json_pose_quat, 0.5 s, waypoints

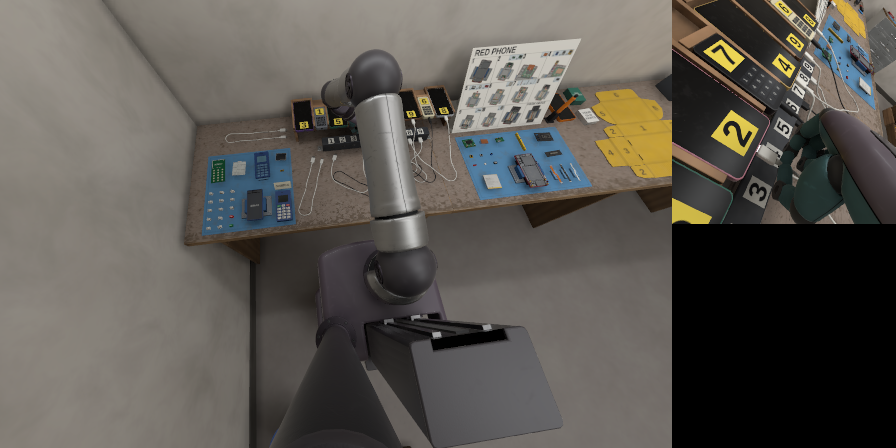R 653 -40 69, 0 0 -100, 1 -100 0, 0, tips 17 41 105, 20 50 107, 7 44 71, -10 40 63, -21 39 57. Base. Camera -1 147 793, 36 -5 -93, -13 -99 0
{"arm": {"position": [0.653, -0.040, 0.069], "rotation": [0.001, 1.000, 0.003, -0.001], "gripper": 0.000, "thumb": [0.017, 0.041, 0.105], "index": [0.020, 0.050, 0.107], "middle": [0.007, 0.044, 0.071], "ring": [-0.010, 0.040, 0.063], "little": [-0.021, 0.039, 0.057]}, "base": [0.000, 0.000, 0.000]}

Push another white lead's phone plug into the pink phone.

{"arm": {"position": [0.663, -0.040, 0.070], "thumb": [0.019, 0.052, 0.099], "index": [0.022, 0.038, 0.099], "middle": [0.007, 0.044, 0.066], "ring": [-0.009, 0.040, 0.058], "little": [-0.021, 0.040, 0.052]}}
